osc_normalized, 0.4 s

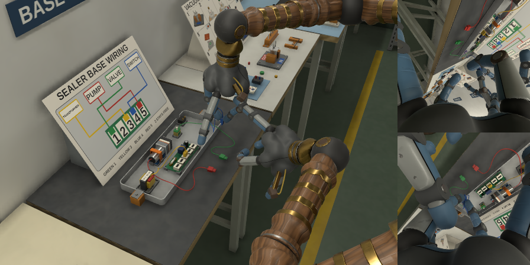R 705 -95 157, 4 0 -100, 100 2 4, 2, tips 0 -11 179, 140 0 160, 0 11 180, -141 0 160. L 597 -49 112, 78 -34 -53, 40 91 0, 27, tips 0 24 162, 146 0 157, 0 -23 163, -144 0 160. Base. Camera 321 750 873, 37 -67 -64, -88 -48 -1

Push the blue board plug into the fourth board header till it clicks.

[0.134, 0.209, -0.357, -0.007, 0.044, -0.003, 1.00, 0.000, 0.000, 0.000, 0.000, 0.000, 0.000, 0.000, 0.000, 0.000, 0.000, 0.000, 0.000, 0.002, 0.004, 0.001, 0.000, 0.000, 0.000, 0.72, 0.000, 0.000, 0.000, 0.000, 0.000, 0.000, 0.000, 0.000, 0.000, 0.013, 0.001, 0.011, 0.000, 0.000, 0.000]
